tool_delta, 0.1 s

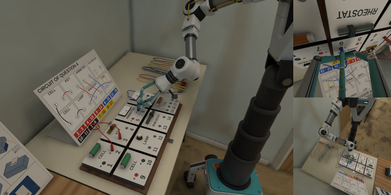R -38 635 788, -71 70 -3, -57 -60 -56, 11, tips 0 0 197, 13 8 196, 18 -10 178. Base. Camera 711, 0 60 80, 100 0 0

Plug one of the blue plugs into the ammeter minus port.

R506493506502501500504t500481506i490493496m500500500 B500500500
